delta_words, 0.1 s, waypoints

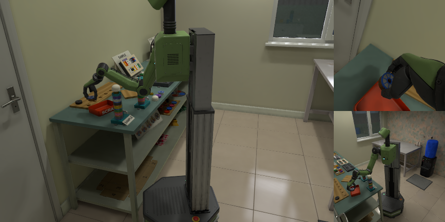R -511 627 1603, 0 100 0, -93 0 37, 42, tips 15 15 124, 24 72 125, 6 72 125, -10 42 56. Base. Camera 741, -1 42 91, 100 2 0

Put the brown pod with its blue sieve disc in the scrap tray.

R right 33 down 36 away 10 tipaway 0 close 14t501512498i499495499m500494498r500501500 B501500499
